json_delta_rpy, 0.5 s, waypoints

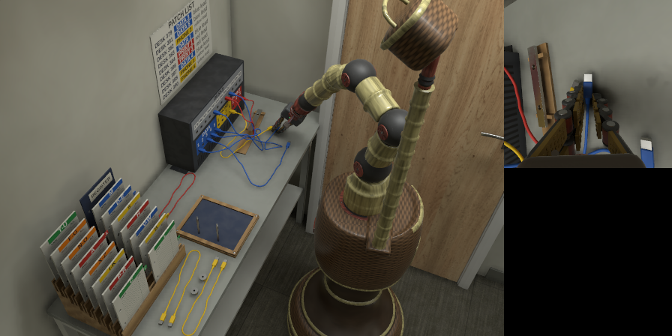R 431 -431 826, 47 -28 -84, -84 16 -52, 13. Camera 165 1292 2308, 15 -69 -71, -98 -22 0

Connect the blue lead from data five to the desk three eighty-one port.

{"arm": {"position": {"x": -5.9, "y": 52.6, "z": 122.0}, "rotation": {"roll": 1.9, "pitch": 8.3, "yaw": 29.9}, "grip": 0.00}}
